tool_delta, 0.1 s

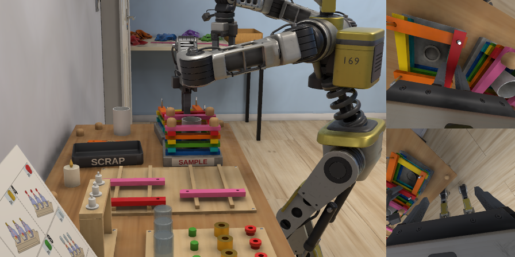R 109 266 1833, 0 100 0, 50 0 87, 110. L -19 412 1624, 0 100 0, 22 0 -98, 21. Base. Camera 509, 0 28 96, 100 -1 0

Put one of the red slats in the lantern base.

R500500500 L500500501500500500511 B500500500
